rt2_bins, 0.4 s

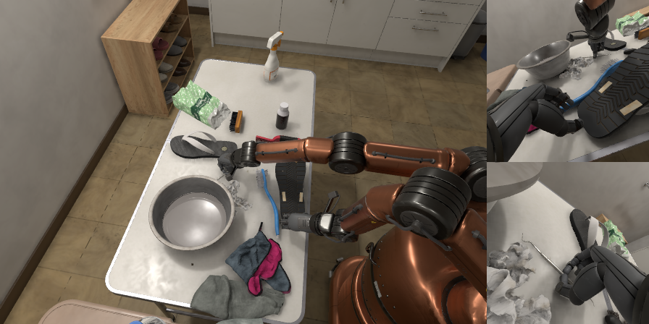R 726 -284 -3, 5 6 -100, 80 -60 0, 0, tips 15 27 90, 17 40 91, 5 38 54, -8 36 48. L 460 -106 59, 8 -48 -87, -98 -18 1, 30, tips 13 -18 104, 18 -60 105, 4 -61 105, -10 -61 102. Camera 551 380 947, 10 -61 -79, -98 -17 1

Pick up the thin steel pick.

0 118 125 144 127 128 97 255 128 128 128 128 128 128 128 128 128 128 128 128 128 128 128 128 128 128 160 128 128 128 128 128 128 128 128 128 128 128 128
